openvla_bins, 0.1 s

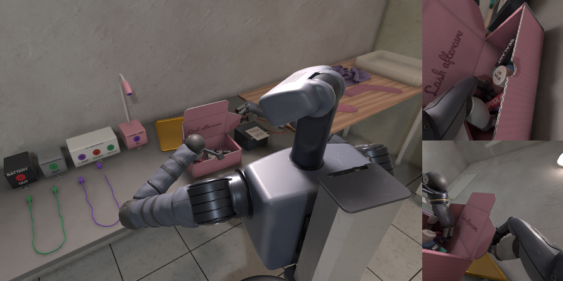R 110 -94 1232, -80 45 40, -59 -68 -43, 0, tips 15 41 124, 24 50 125, 6 50 125, -10 41 60, -22 40 55. L -69 87 1201, -27 68 68, -26 63 -73, 38, tips 13 -20 124, 24 -73 125, 6 -73 126, -10 -40 66, -21 -39 60. Base. Camera 1588, -2 -81 -58

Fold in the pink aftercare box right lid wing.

128 132 123 128 130 130 0 129 132 126 127 126 127 128 126 127 128 128 128 128 128 128 128 128 128 128 128 128 98 129 128 128 128 128 128 128 128 128 128 128 128 128 128 128 128 128 128
